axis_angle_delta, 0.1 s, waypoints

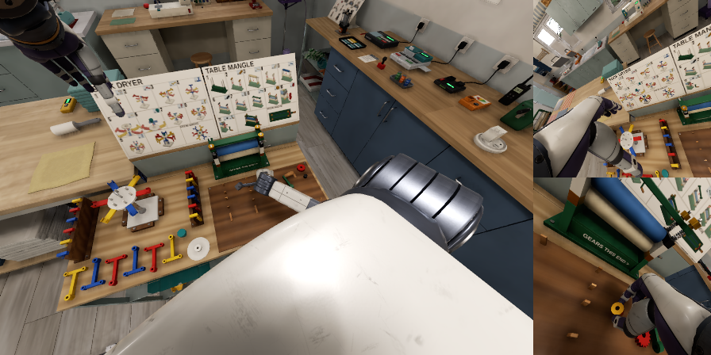R 457 -303 34, -1 -6 -100, 84 -54 2, 10, tips 15 29 124, 16 62 125, 6 45 62, -10 42 57, -22 41 51. L 563 -5 568, 0 0 -100, -100 0 0, 96, tips 15 12 123, 21 -106 124, 4 -106 125, -13 -107 122, -28 -104 102. Base. Head -39 57. Camera 104 -44 782, 42 -34 -84, -63 -78 0

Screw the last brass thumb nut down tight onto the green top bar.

right position: -0.1 -0.2 -0.4; rotation: 0.84 -0.54 0.00 18.1; gripper: 0.0; thumb: 0.2 1.7 -0.5; index: 0.2 -1.6 -0.6; middle: 0.0 0.0 0.0; ring: 0.0 0.0 0.0; little: 0.1 0.0 0.1
left position: 0.0 0.0 -0.1
base: 0.0 0.0 0.0
head: -1.0 -0.7
